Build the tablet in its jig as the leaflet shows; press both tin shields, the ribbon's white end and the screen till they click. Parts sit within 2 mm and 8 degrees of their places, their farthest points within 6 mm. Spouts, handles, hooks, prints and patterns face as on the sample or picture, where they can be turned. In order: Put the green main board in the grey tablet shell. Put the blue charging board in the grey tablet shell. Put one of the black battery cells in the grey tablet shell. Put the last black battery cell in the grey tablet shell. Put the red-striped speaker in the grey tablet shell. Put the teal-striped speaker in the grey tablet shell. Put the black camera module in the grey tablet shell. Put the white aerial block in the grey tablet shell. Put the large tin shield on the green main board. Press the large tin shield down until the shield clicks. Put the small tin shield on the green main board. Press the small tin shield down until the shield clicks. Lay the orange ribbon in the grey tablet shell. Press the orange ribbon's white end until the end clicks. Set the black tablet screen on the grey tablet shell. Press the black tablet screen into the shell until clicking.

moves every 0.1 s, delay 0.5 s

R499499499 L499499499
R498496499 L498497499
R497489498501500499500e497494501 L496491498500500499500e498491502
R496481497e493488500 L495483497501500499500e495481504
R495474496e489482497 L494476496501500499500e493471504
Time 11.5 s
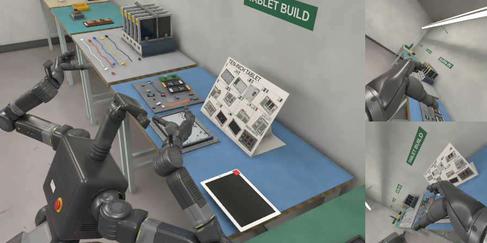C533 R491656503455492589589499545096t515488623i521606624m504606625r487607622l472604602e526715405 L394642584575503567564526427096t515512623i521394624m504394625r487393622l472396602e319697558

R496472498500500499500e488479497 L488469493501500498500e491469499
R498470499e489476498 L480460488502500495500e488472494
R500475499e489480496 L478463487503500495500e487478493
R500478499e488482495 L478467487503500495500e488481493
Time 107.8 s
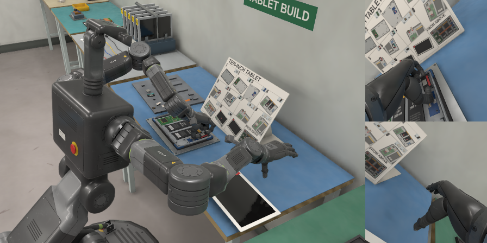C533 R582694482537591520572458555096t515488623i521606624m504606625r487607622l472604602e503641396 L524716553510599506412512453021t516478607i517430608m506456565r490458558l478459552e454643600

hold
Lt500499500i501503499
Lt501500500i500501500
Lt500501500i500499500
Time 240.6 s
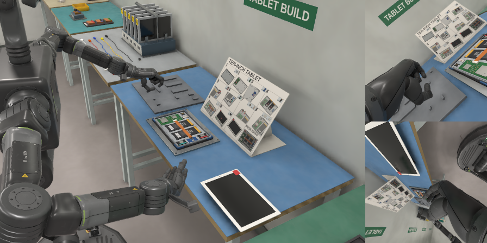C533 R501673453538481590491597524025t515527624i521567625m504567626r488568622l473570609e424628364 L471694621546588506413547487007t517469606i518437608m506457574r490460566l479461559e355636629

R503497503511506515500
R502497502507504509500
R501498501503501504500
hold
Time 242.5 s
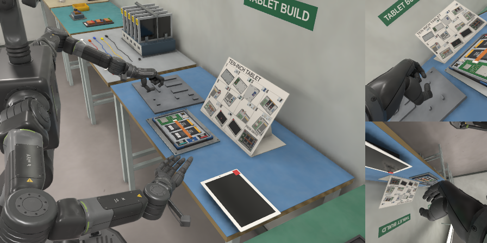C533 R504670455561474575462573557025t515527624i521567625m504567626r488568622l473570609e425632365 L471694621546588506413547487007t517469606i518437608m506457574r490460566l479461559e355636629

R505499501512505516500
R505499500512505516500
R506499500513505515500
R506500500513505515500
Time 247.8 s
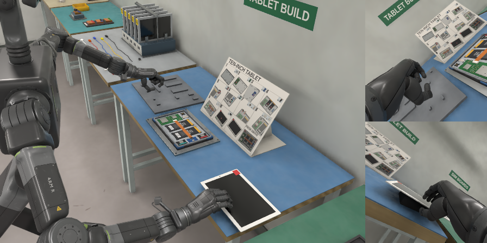C533 R533710451572557539550418527025t515527624i521567625m504567626r488568622l473570609e430671383 L471695621546588506413547487007t517469606i518437608m506457574r490460566l479461559e355636629

Rt500506500i500495500m500494500r500495500l500495500
Ri500495500r500495500l500495500
Rt500505500i500495500m500494500r500495500l500495500
Rt500504500i500495500m500494500r500495500l500494500
Rt500504500i500495500m500494500r500495500l500494500
Rt500505500i500494500m500494500r500494500l500494500
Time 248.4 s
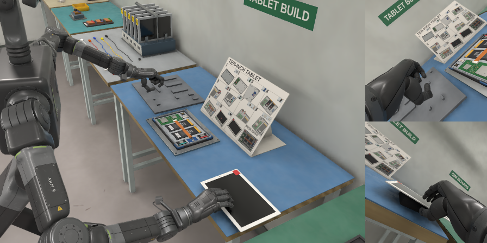C533 R533710451572557539550418527023t515528624i521566625m504566626r488567622l473569609e430671383 L471694621546588506413547487007t517469606i518437608m506457574r490460566l479461559e355636629

Rt500499500i500494500m500494500r500494500l500494500
Ri500494500m500499499r500494500l500494500
Rt500508498i500498499m500497498r500493500l500494500
Rt501518494i500495497m500496497
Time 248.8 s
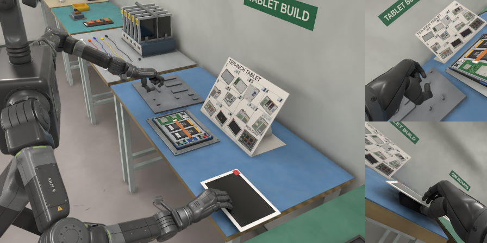C533 R533710451572557539550418527010t515534625i521559626m504558626r488560622l472562610e430671383 L471694621546588506413547487007t517469606i518437608m506457574r490460566l479461559e355636629

Rt502524491i499492495m500495497
Rt503524491i499490496m500494498r501495498
Rm501493497r501494497
hold
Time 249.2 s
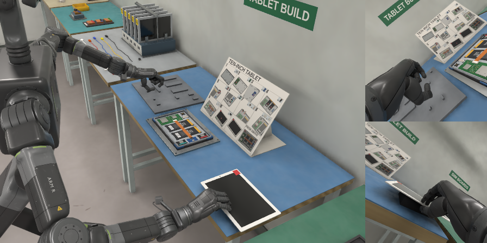C533 R533710451572557539550418527007t515532625i521554626m504555626r488553622l472554610e430671383 L471694621546588506413547487007t517469606i518437608m506457574r490460566l479461559e355636629

Rr501493497
Rt502522492r501494497
hold
R501499499
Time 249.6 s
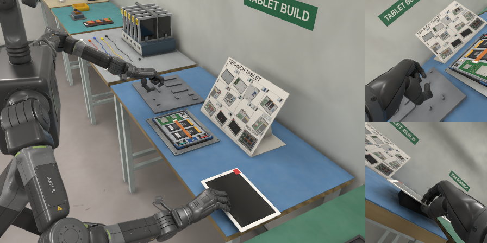C533 R533710451573556539550417527003t515536624i521554625m504555626r487552623l472551610e430671383 L471694621546588506413547487007t517469606i518437608m506457574r490460566l479461559e355636629

R501496499
R500490499500500501500
R499485499501500499500
R499480499502500497500
R498479498503500495500t502518493i499490495r502493496e499493494
R497474497504500494500e499490493
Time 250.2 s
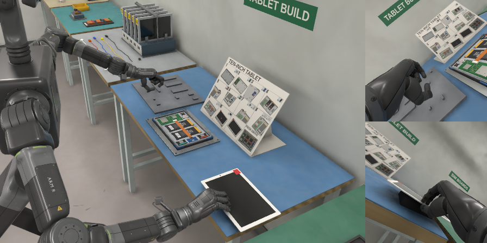C533 R533709451573556539549417527003t515536624i521554625m504555626r487552623l472551610e430671382 L471694621546588506413547487007t517469606i518437608m506457574r490460566l479461559e355636629

R495466496505501493500e496488490
R493456496503499491500i499489495m500496498r500497498
R491452495499497488500
R490447498495496487500
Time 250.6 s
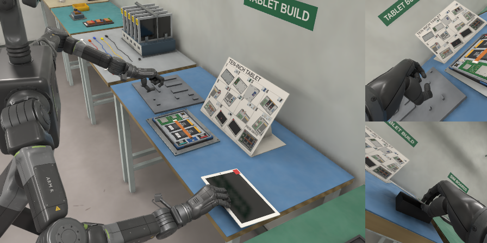C533 R533703451575553540547415526000t516540624i521554625m504554625r487551622l472551610e429669380 L471694621546588506413547487007t517469606i518437608m506457574r490460566l479461559e355636629

R488445504494495488500t500513494i500486494
R486455517495496491500
R485476531497498496500
R484493542e503523513
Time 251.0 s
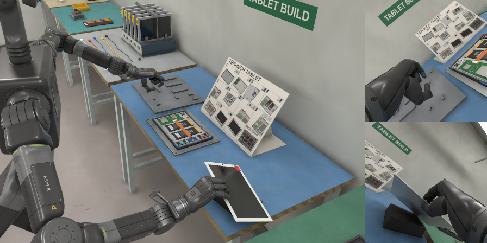C533 R530689449580543542537410523000t516542623i520555625m504552625r488549620l472551610e428663375 L471695621546588506412547487007t517469606i518437608m506457574r490460566l479461559e355636629

R483499546e504529518
R483499546e505530521
R483499546t499512496
R483499546
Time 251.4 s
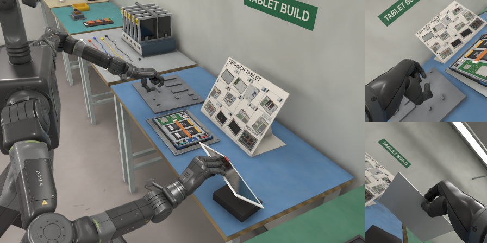C533 R525670453583535544522408531000t516542622i521556625m504552625r487549620l472551610e427657372 L471694621546588506413547487007t517469606i518437608m506457574r490460566l479461559e355636629

R483499545
R483499545
R483499545
R484499544
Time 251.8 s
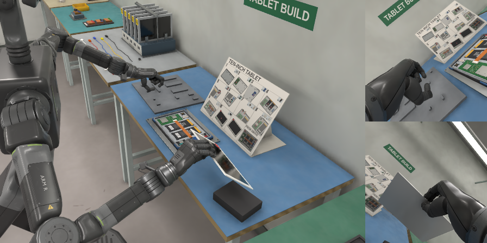C533 R519669471583535544523408531000t516542622i521555625m504552625r487549620l472551610e429669380 L471694621546588506413547487007t517469606i518437608m506457574r490460566l479461559e355636629

R484499544
R483499545
R483499545
R483498544
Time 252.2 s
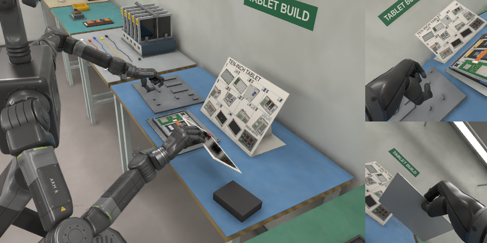C533 R512669490583535544522408531000t516542623i521555625m504552625r487549621l472551610e433679392 L471694621546588506413547487007t517469606i518437608m506457574r490460566l479461559e355636629

R483499544
R483499544
R483499544
R483499544
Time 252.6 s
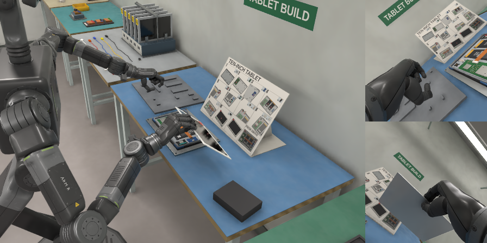C533 R505669508583535544522408531000t516542623i521555625m504552625r487549621l472551610e437687407 L471695621546589506412547487007t517469606i518437608m506457574r490460566l479461559e355636629

R483499544
R483499544t498512496i499485494
R483499544
R483498544
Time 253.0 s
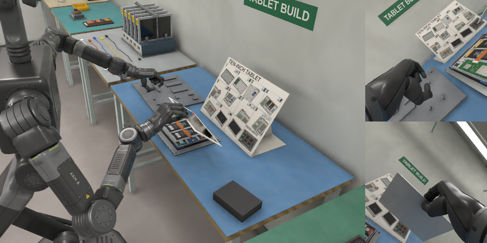C533 R499669527583535544522408532000t516542623i521555625m504552625r487549621l472551610e438693424 L471695621546589506412547487007t517469606i518437608m506457574r490460566l479461559e355636629

R483499544
R486499538
R489499527500499499500
R494498513
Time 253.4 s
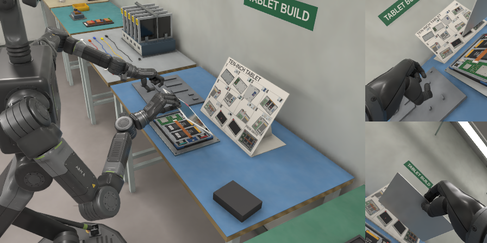C533 R492669545583535544522408532000t516542623i520555625m504552625r487549621l472551610e437696442 L471695621546588506413547487007t517469606i518437608m506457574r490460566l479461559e355636629

R498498504
R500499500
hold
hold
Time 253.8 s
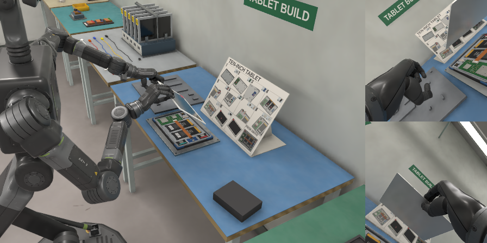C533 R486669562583535544522408532000t516542623i520555625m504552625r487549621l472551610e435695457 L471695621546588506413547487007t517469606i518437608m506457574r490460566l479461559e355636629

hold
hold
R500498498
R500498497
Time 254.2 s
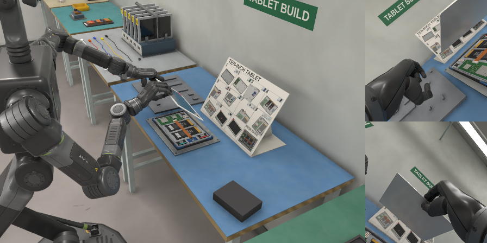C533 R485669564583534544521408532000t516542623i520555625m504552625r487549621l472551610e435695458 L471694621546588506413547487007t517469606i518437608m506457574r490460566l479461559e355636629

Rt497512495i500484493
hold
hold
R497514497500498500500
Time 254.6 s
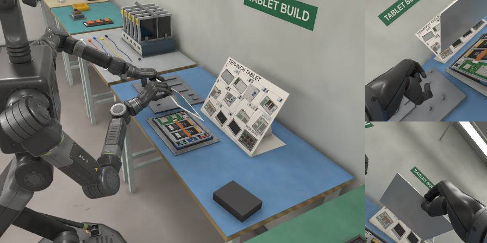C533 R485669565583534544521408532000t516542623i520555625m504552625r487549621l472551610e435695458 L471695621546588506413547487007t517469606i518437608m506457574r490460566l479461559e355636629

R494529494500496500500i497487494m500497499r501496498l501499499
R493538492500495500500
R494536492500496499500
R496532495500497499500i499485493
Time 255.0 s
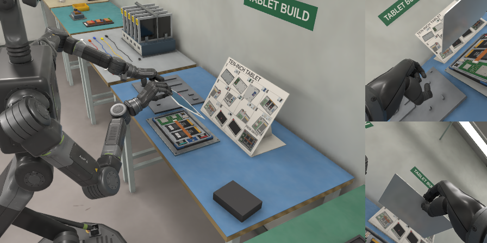C533 R485669564583534544521408532000t516541623i523554625m504552625r487550621l472551610e435695458 L471695621546588506413547487007t517469606i518437608m506457574r490460566l479461559e355636629

R498527498500499501500
R495524497499501504500
R490523495499503507500e489505500
R487523493498504509500
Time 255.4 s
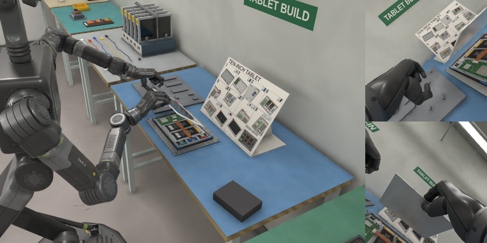C533 R482682562580534549519408533000t515541623i520554625m504552625r487549621l473551609e433697451 L471695621546588506412547487007t517469606i518437608m506457574r490460566l479461559e355636629

R488524493498504510500
R490526494498504511500
R492527495498505511500t500513495m500498499r501498499 L501499499
R495525496498505510500
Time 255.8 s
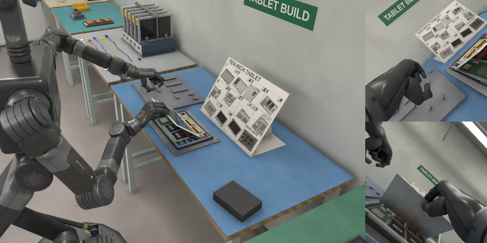C533 R480693561579539548524409534000t514541623i518554625m504552625r488549620l473550609e429699450 L471695621546588506413547487007t517469606i518437608m506457574r490460566l479461559e355636629

R497523498498504509500t500516494i502487494r500499500
R499518499498503508500
R499514499499502506500i501489495r500501500
R500509499i499490496r501500500
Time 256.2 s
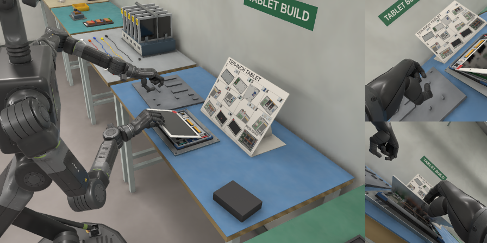C533 R476704558575551542539414535000t514539624i518552624m504552625r488548620l473550609e423702450 L471694621546588506413547487007t517469606i518437608m506457574r490460566l479461559e355636629

R500504499499500502500
Rt499521492r500501500
hold
hold
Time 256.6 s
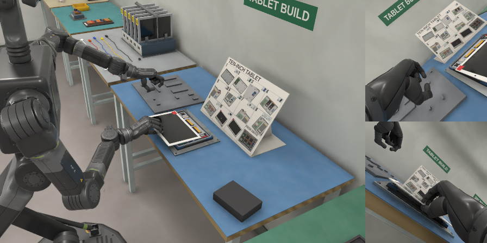C533 R474712558571559538548419534002t515535625i521552624m504554625r488548620l473550609e419703452 L471694621546588506413547487007t517469606i518437608m506457574r490460566l479461559e355636629

R501499499500500500500
hold
hold
hold
R501499499500500500500
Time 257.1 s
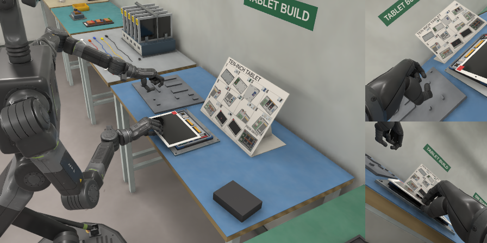C533 R474712558571559538549419534003t515535625i520553625m504555625r488550620l473550609e418703452 L471694621546588506413547487007t517469606i518437608m506457574r490460566l479461559e355636629

hold
hold
hold
hold
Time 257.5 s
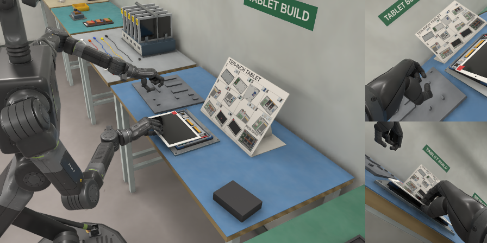C533 R474712558572558538548419533003t514536625i520553625m504554625r488550620l473550609e418703452 L471695621546588506413547487007t517469606i518437608m506457574r490460566l479461559e355636629

R500499499500500500500
hold
hold
hold
Rt500518494i500490496
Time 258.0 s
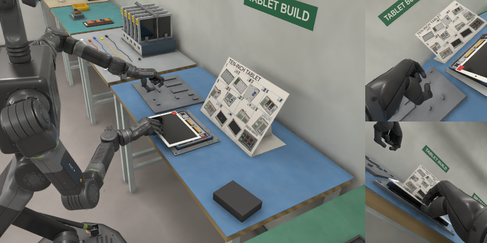C533 R474712558573557538547418533002t514536625i520553625m504554625r488550620l473550609e419703452 L471694621546588506413547487007t517469606i518437608m506457574r490460566l479461559e355636629

Rt500508497i500496498m500498499
Rt500499500i500501500m500501500
Rt500499500r500501500l500501500
Rt500499500i500502500m500503500r500502500l500502500
R501499500t500499499i500503500m500503500r500503500l500503500
Rt500497499i500505500m500504500r500505500l500505500
Rt500497499i500507500m500506500r500509501l500507500
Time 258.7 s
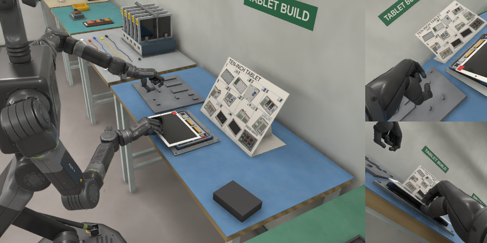C533 R474711558573556538547418532003t514535625i520553624m504554625r488550620l473550609e419703452 L471694621546588506413547487007t517469606i518437608m506457574r490460566l479461559e355636629

Rt500497500i500505501r500508501l500510500
Rt500499500i501503501r499506501
Rt500501500l500505500
R499501498499500501500
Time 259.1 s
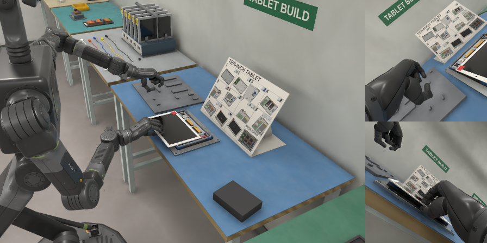C533 R474712558573557538547418533008t515533624i520555624m504557625r488552620l473553609e418703452 L471695621546588506413547487007t517469606i518437608m506457574r490460566l479461559e355636629

R497503498498500503500
R494503496499500503500
R490501494t500501500
R486500491500500501500
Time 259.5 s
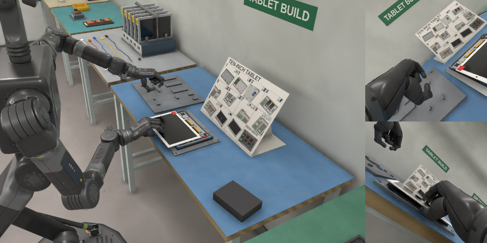C533 R474712558573557538547418533017t515529624i521561625m504562625r488561621l473563609e419703452 L471695621546588506413547487007t517469606i518437608m506457574r490460566l479461559e355636629

R483497490
R485490490
R488482492
R495475498501498499500
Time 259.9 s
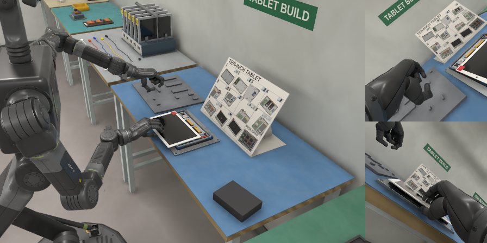C533 R473713557571560537550420534016t515531624i521561625m504562625r487562622l473564609e417703451 L471695621546588506413547487007t517469606i518437608m506457574r490460566l479461559e355636629

R502471503502496498500
R509474510503492495500
R514481516505488493500
R517488519506485492500
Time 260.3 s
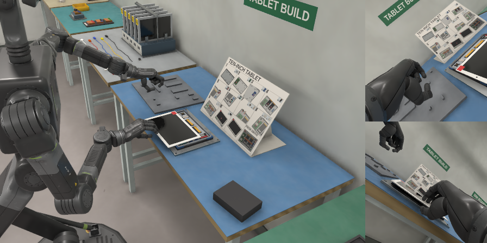C533 R466710554571560537550420534015t515531624i521561625m504562625r487562622l473564609e413704447 L471694621546588506413547487007t517469606i518437608m506457574r490460566l479461559e355636629

R518491519505483493500
R517493517503482494500e538486496
R517495515501481496500
R517498513499481497500
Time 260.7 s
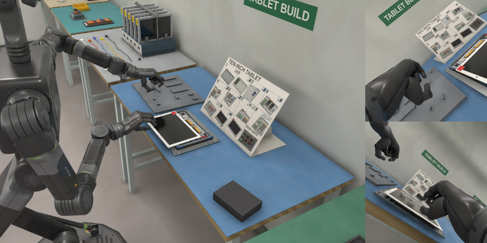C533 R467700556570556545543417535015t515531624i521561625m504562625r487562622l473564609e418703447 L471694621546588506413547487007t517469606i518437608m506457574r490460566l479461559e355636629

R519500510497481498500
R520502506495482500500
R523504502492483501500
R525506498490484503500 L499500494501501500500
